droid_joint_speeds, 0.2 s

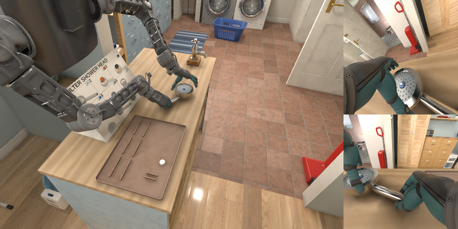R joints 29 -9 -92 74 -16 -70 124, 344 261 16, 12 49 -86, 97 -24 0, 9, tips 15 30 124, 15 62 125, 6 45 63, -10 43 56. L joints 1 74 -44 120 10 -65 99, 393 397 53, 0 0 -100, -82 -57 0, 96, tips 15 25 116, 21 -118 116, 3 -119 118, -13 -120 114. Torso joints 589. Base. Camera 696 -547 784, -27 67 -69, 93 38 0

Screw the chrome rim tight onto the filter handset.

[0.00, 0.00, 0.00, 0.00, 0.00, 0.00, 0.00, 1.00, 0.000, 0.000, 0.000, 0.000, 0.000, 0.000, 0.000, 0.000, 0.000, 0.000, 0.000, 0.000, 0.03, -0.26, 0.03, -0.09, -0.03, -0.45, 0.24, 0.00, 0.000, 0.000, 0.000, 0.000, 0.000, 0.000, 0.000, 0.000, 0.000, 0.000, 0.000, 0.000, 0.000, 0.000, 0.000, 0.00]
